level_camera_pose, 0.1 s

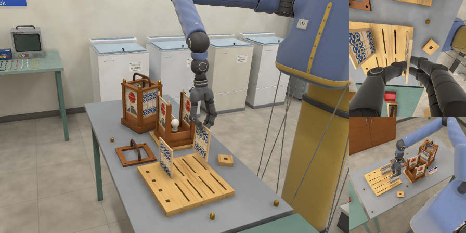R 149 598 1210, 12 98 -15, 89 -4 45, 0, tips 0 -11 176, 15 12 178, -15 11 178. Base. Camera 1620, 2 42 91, 100 -4 0
R537650553512598485589496545000t500500500i500500500m500500500 B500500500

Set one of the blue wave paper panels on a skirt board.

R537634553512598486590496544000t500518491i500487494m500484493
